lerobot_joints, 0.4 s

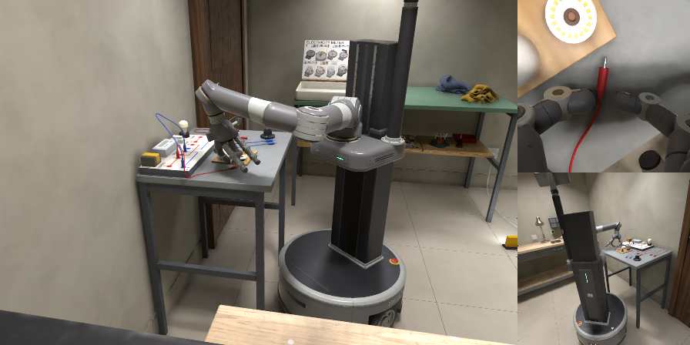R joints -32 84 -99 104 20 135 138, 495 -165 828, -22 11 -97, -8 99 13, 18, tips 0 -21 158, 30 125 157, 0 20 160, -30 122 159. Torso joints 607. Base. Camera 1254 1045 1396, -54 -74 -39, -80 59 -1
{"j1.pos": -31.6, "j2.pos": 83.6, "j3.pos": -99.0, "j4.pos": 104.1, "j5.pos": 20.3, "j6.pos": 135.3, "j7.pos": 138.0, "grip.pos": 12, "thumb_x.pos": 0.0, "thumb_y.pos": -21.3, "thumb_z.pos": 157.9, "index_x.pos": 30.3, "index_y.pos": 124.8, "index_z.pos": 156.8, "middle_x.pos": 0.0, "middle_y.pos": 19.7, "middle_z.pos": 159.8, "ring_x.pos": -30.3, "ring_y.pos": 122.0, "ring_z.pos": 159.4, "t1.pos": 607.1, "forward.pos": 0.0, "left.pos": 0.0, "turn_left.pos": 0.0}

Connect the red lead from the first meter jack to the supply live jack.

{"j1.pos": -31.5, "j2.pos": 86.0, "j3.pos": -98.3, "j4.pos": 104.9, "j5.pos": 22.8, "j6.pos": 135.3, "j7.pos": 138.4, "grip.pos": 12, "thumb_x.pos": 0.0, "thumb_y.pos": -22.1, "thumb_z.pos": 157.5, "index_x.pos": 30.3, "index_y.pos": 124.4, "index_z.pos": 157.0, "middle_x.pos": 0.0, "middle_y.pos": 20.2, "middle_z.pos": 160.1, "ring_x.pos": -30.3, "ring_y.pos": 125.1, "ring_z.pos": 156.3, "t1.pos": 607.1, "forward.pos": 0.2, "left.pos": 0.0, "turn_left.pos": 0.0}
